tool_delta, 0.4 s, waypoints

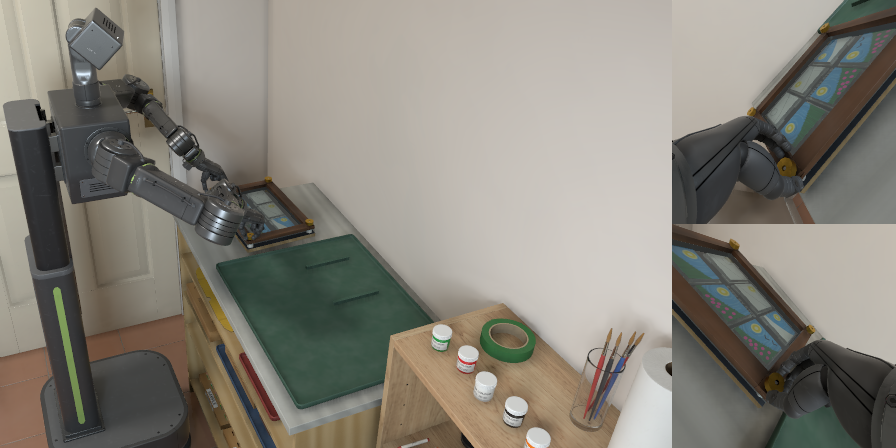R -192 1106 1714, 0 100 0, 79 0 61, 12, tips 17 26 104, 19 57 105, 4 44 101, -9 36 47, -18 35 43. L -342 1106 1986, 0 100 0, -95 0 -31, 33, tips 13 -17 105, 20 -62 105, 5 -62 105, -8 -34 55, -18 -33 50. Base. Camera 2000, 3 52 85, 100 -6 0

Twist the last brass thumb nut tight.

R500500500500500500488t495518493i498480493m500501501r500500500l500500500 L506499497500500500501t500500500i500500500m500500500r500500499l500500500 B500500500
